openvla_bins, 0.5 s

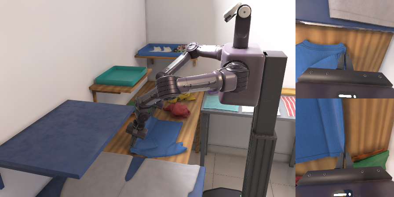R 28 110 1783, -28 85 46, -92 -38 14, 5. L -87 260 1437, -27 85 46, -92 -38 15, 3. Base. Camera 1624, -3 -92 -39

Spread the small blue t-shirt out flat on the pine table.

111 144 140 131 124 137 15 111 143 141 131 122 137 0 128 128 128
